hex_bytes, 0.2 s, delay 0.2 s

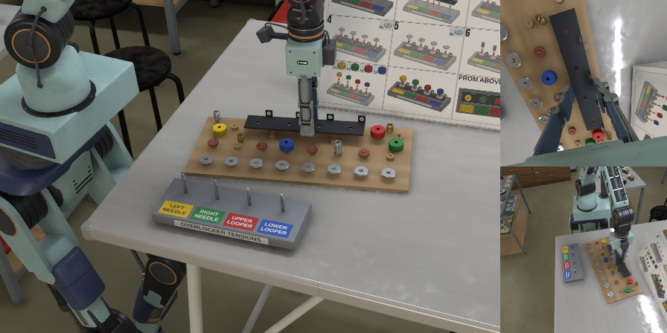R 46 822 1144, 0 100 0, 21 0 98, 39. Base. Camera 870, -5 63 77, 100 8 0

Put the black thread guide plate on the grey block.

85C72D7088027FC826C93800800800
